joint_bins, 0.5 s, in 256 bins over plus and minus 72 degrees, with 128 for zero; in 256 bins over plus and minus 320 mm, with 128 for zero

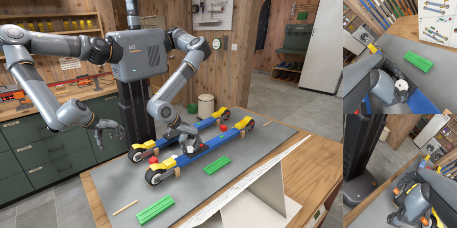R joints 45 109 -91 116 -39 51 59, 314 -314 137, 1 1 -100, -20 98 1, 66, tips 17 5 124, 27 88 125, 6 88 125, -13 41 66. L joints 89 7 -106 78 81 -92 163, 522 -52 90, 0 0 -100, -31 -95 0, 22, tips 17 -26 123, 25 -66 124, 6 -65 124, -13 -40 65. Torso joints 791. Base. Camera 1001 -462 576, -74 50 -45, 59 81 -6

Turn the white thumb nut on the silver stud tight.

127 126 127 127 128 127 127 176 128 128 128 128 128 128 128 128 128 128 128 128 139 152 102 169 68 178 81 18 128 126 127 128 130 127 128 130 127 128 128 126 131 128 128 128
